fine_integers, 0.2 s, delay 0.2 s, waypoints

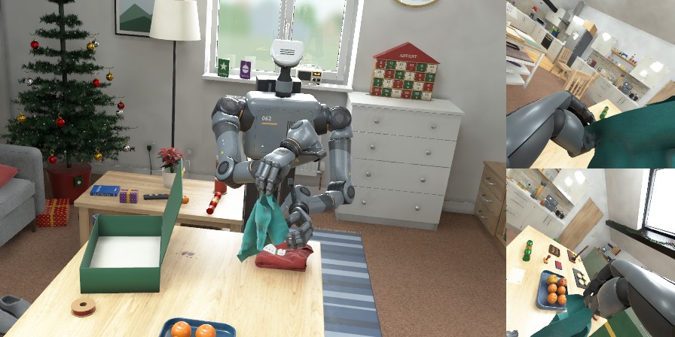R 679 -112 360, 26 -29 -92, 70 -60 39, 0, tips 18 45 121, 24 57 124, 6 56 124, -13 52 121. L 684 -50 219, 64 -72 -27, -75 -67 0, 10, tips 17 -33 123, 25 -60 125, 6 -60 125, -14 -60 121. Base. Camera 2046 -319 917, -94 11 -34, 9 99 7
67883,-11171,35999,25092,11336,1631,0,1781,4512,12148,2438,5689,12446,560,5623,12430,-1296,5155,12135,68423,-4995,21856,19869,-8864,14995,1034,1658,-3336,12315,2468,-6008,12461,560,-6031,12452,-1378,-6044,12103,0,0,0

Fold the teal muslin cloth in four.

67895,-11249,35944,25092,11333,1630,0,1858,5233,11900,2349,5001,12236,560,5303,12251,-1305,5147,12137,68447,-4956,21922,19867,-8863,14998,645,1658,-3436,12315,2468,-5908,12461,560,-5931,12452,-1377,-5744,12103,0,0,4
